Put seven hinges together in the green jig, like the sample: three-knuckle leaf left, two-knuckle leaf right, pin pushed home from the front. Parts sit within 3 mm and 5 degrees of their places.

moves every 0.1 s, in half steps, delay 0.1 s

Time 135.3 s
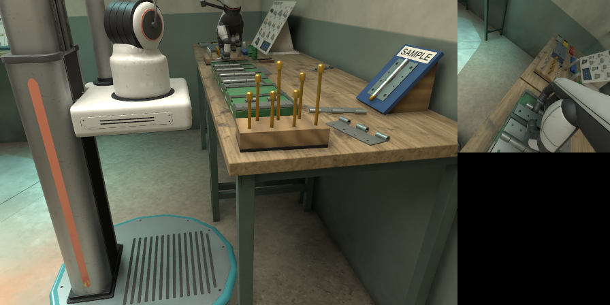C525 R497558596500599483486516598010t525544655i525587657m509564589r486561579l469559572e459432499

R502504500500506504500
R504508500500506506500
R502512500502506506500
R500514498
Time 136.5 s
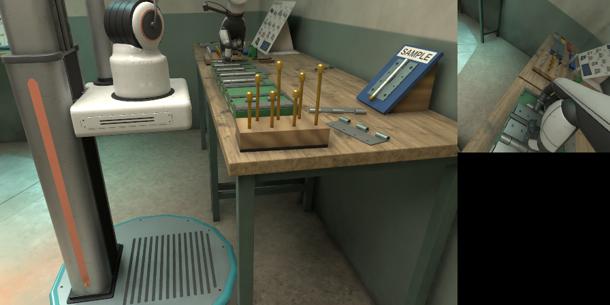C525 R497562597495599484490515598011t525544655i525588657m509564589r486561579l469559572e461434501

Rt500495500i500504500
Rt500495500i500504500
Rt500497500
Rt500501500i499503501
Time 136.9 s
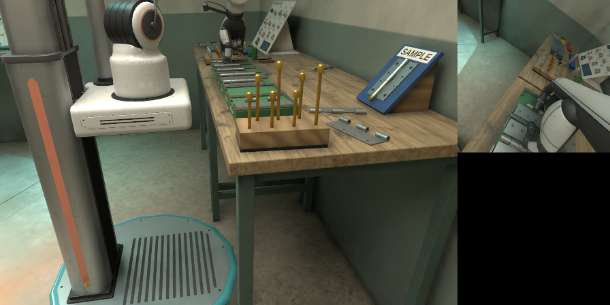C525 R497562597495599484490515598018t525539655i525592656m509564589r486561579l469559572e461434501

hold
R498496498
R500490498
R500482498m500499502r500499501l500499501
R498474496i500499500m500499508r500498506l501498505
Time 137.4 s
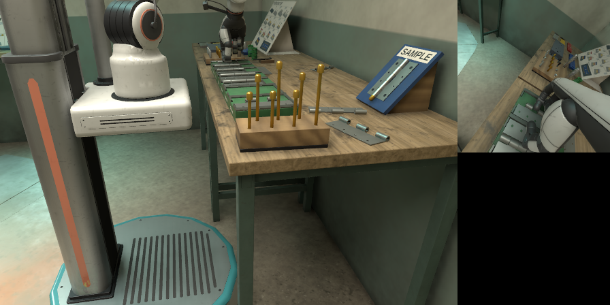C525 R497561597495599484490515598018t525540655i524594657m509564589r486561579l469559572e461434501

R498468496i500498500m500497510r500498505l502496506
R498466498m500498510r500498509l501498507
R498474498m499500508r500499506l500499504
R498482498r499500505
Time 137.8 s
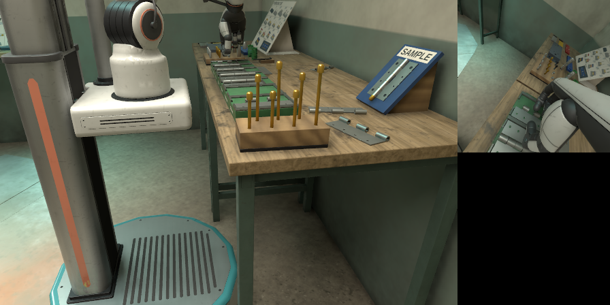C525 R497553597495599485490515598015t525540655i524592657m509561602r486558589l469556580e459432498

Rm500501503r500500503l501500502
R500498498m500500502r500500503l501500502
Rl501500502
Rr500499502l500500503
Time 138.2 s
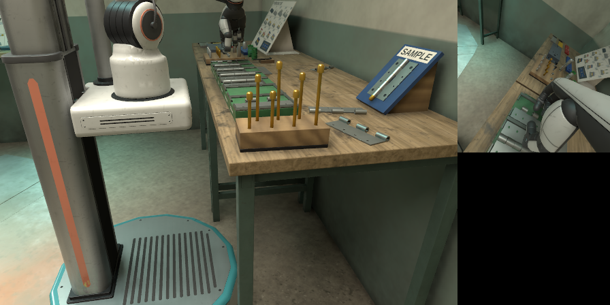C525 R498552597495599484490515598015t525540655i524593657m509562605r486558592l470556582e458432497

R500498496500502500500t499498500i499503500
R510486497502514500500t499493500i499508499
R524474499506530500500i499507499
R540478498512550497500
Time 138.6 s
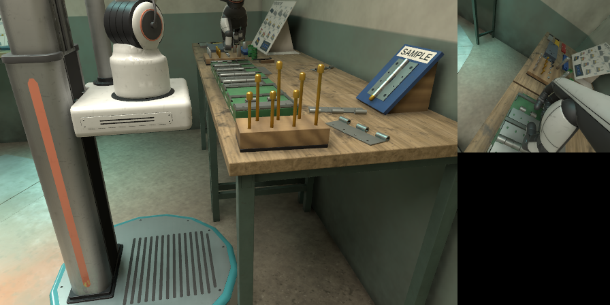C525 R500549597494599487501513599024t524535655i524599656m509562605r486557594l469556584e457431495

R554490497514566495500
R556498497514564495500
R554500499512556495500
R550500499510548495500
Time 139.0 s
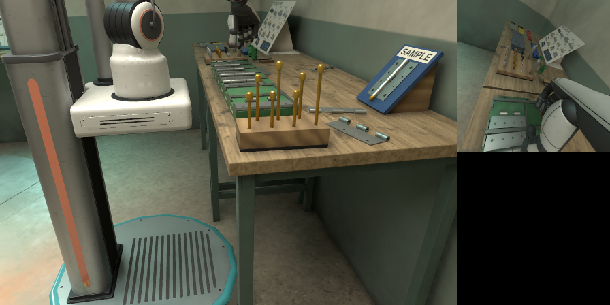C525 R512548598491600499545504589026t524534655i523600656m509562605r486557594l469556584e455429491

R546500499508540496500
R542502500508536496500
R542502500506532496500
R542502500506532496500
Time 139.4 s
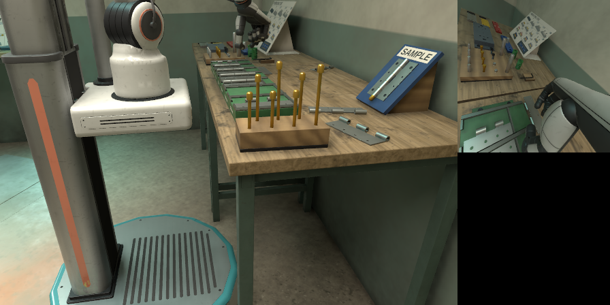C525 R521548598493600507566500575026t524534655i523600656m509562605r486557594l469556584e455429491

R544500499506532496500
R546500499506532496500
R552500499506534496500
R558502501506538496500
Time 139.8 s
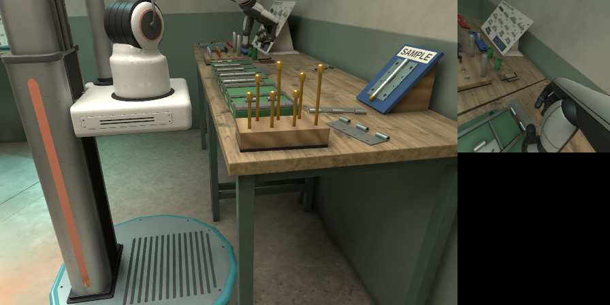C525 R531548599496599513582496556026t524534655i523600656m509562605r486557594l469556584e457430494

R574500502508546496500
R588502503510554495500
R598504504512560493500
R605506506514566493500
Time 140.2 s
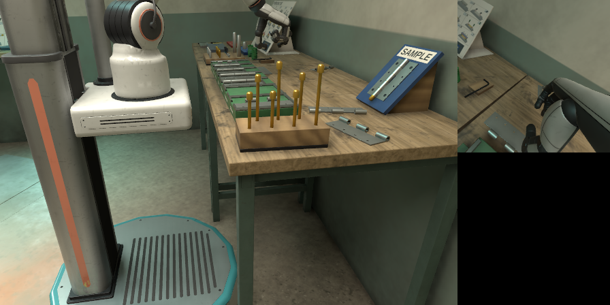C525 R549548600502598520597493524026t524534655i523600656m509562605r486557594l469556584e462433500

R609508506514574493500
R603512506514578493500
R595518507514578493500
R582522505514574493500
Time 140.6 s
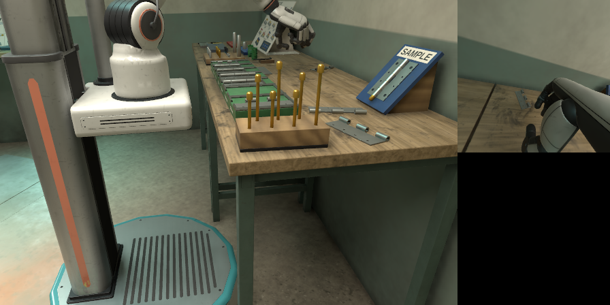C525 R575550603519595525592492462026t524534655i523600656m509562605r486557594l469556584e474448517

R566524504512570493500
R550526503510562493500
R538530502508552496500
R530532498508544496500
